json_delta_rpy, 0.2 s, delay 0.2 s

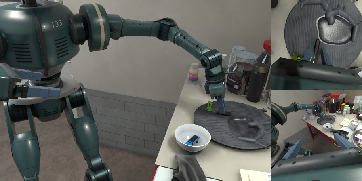R 430 -40 1093, -16 91 -39, 98 19 4, 110. L 405 597 827, 22 24 -94, 71 -70 -1, 29. Camera 1022 -90 1376, -79 39 -48, 45 90 0

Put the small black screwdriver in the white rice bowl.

{"left": {"position": {"x": 0.2, "y": 0.4, "z": -1.1}}}
